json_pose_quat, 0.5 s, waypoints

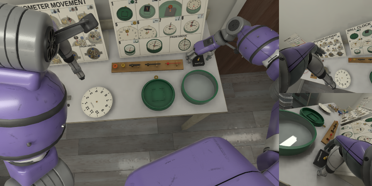R 520 -456 23, 0 0 -100, 50 86 0, 75, tips 15 2 125, 24 92 126, 6 92 125, -10 40 66. L 581 20 438, 0 0 -100, -100 0 0, 96, tips 15 12 123, 21 -106 124, 4 -106 125, -13 -107 122. Base. Camera 296 -24 777, 31 -12 -94, -55 -83 -8
{"right": {"position": [0.520, -0.456, 0.023], "rotation": [0.000, -0.261, -0.965, -0.002], "gripper": 0.075, "thumb": [0.015, 0.002, 0.125], "index": [0.024, 0.092, 0.126], "middle": [0.006, 0.092, 0.125], "ring": [-0.010, 0.040, 0.066]}, "left": {"position": [0.581, 0.020, 0.438], "rotation": [0.000, 0.707, -0.707, 0.001], "gripper": 0.096, "thumb": [0.015, 0.012, 0.123], "index": [0.021, -0.106, 0.124], "middle": [0.004, -0.106, 0.125], "ring": [-0.013, -0.107, 0.122]}, "base": [0.000, 0.000, 0.000]}

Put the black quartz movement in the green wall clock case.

{"right": {"position": [0.520, -0.456, 0.020], "rotation": [0.000, -0.262, -0.965, -0.002], "gripper": 0.065, "thumb": [0.015, 0.007, 0.124], "index": [0.024, 0.088, 0.126], "middle": [0.006, 0.087, 0.125], "ring": [-0.010, 0.040, 0.065]}}
